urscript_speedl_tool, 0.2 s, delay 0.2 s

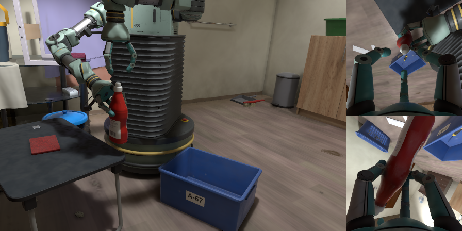R -183 287 916, 73 47 -50, 57 0 82, 31, tips 0 -52 153, 6 8 145, -5 7 144. L -191 130 890, 0 100 0, -71 0 70, 66, tips 0 41 147, 35 -20 147, -35 -20 147. Camera 775, 1 31 95, 100 -4 0

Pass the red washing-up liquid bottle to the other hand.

speedl(in_tool([0.000, 0.000, 0.000, 0.00, 0.00, 0.00]), a=5) # right
rq_move(226) # right
set_thumb([0.000, 0.000, 0.000]) # right
set_index([0.000, 0.000, 0.000]) # right
set_middle([0.000, 0.000, 0.000]) # right
speedl(in_tool([-0.007, 0.002, 0.081, 0.00, 0.00, 0.00]), a=5) # left
rq_move(136) # left
set_thumb([0.000, 0.000, 0.000]) # left
set_index([0.000, 0.000, 0.000]) # left
set_middle([0.000, 0.000, 0.000]) # left
